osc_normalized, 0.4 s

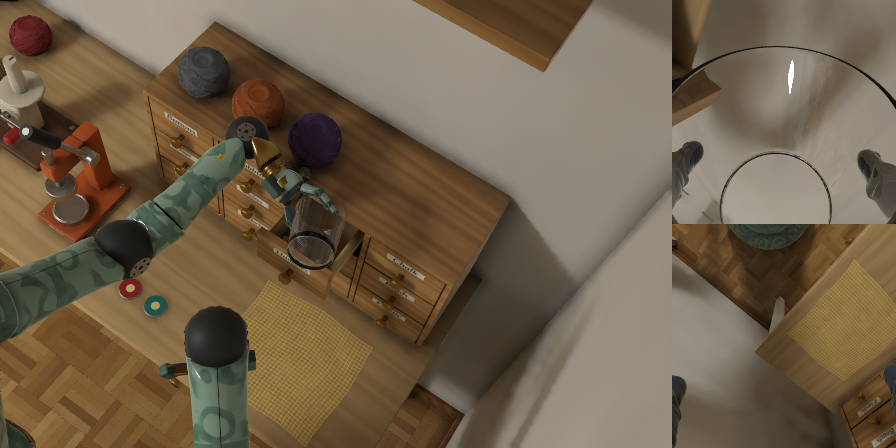R 353 59 421, 0 0 -100, 0 100 0, 83, tips 0 -50 96, 0 49 97. L 525 309 340, 50 -83 -23, 53 8 85, 68, tips 0 39 97, 0 -41 97. Camera 355 -226 1361, 17 45 -87, 98 -19 9

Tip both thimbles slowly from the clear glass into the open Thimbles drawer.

[0.000, 0.000, 0.000, 0.000, 0.000, 0.000, -1.00, 0.000, 0.000, 0.000, 0.000, 0.000, 0.000, -0.002, -0.001, 0.002, -0.014, 0.010, 0.000, -0.30, 0.000, 0.000, 0.000, 0.000, 0.000, 0.000]
